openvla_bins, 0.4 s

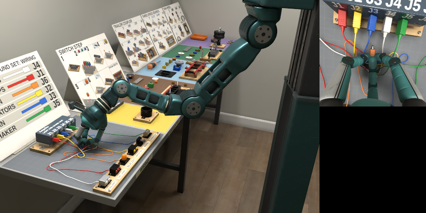R -272 134 1331, -39 82 42, 62 -10 77, 6, tips 0 -14 153, 11 6 154, 7 -4 137. Base. Camera 674, 6 -92 -39

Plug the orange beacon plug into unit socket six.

129 118 126 120 130 133 0 128 131 127 128 128 128 128 128 128 128 128 128
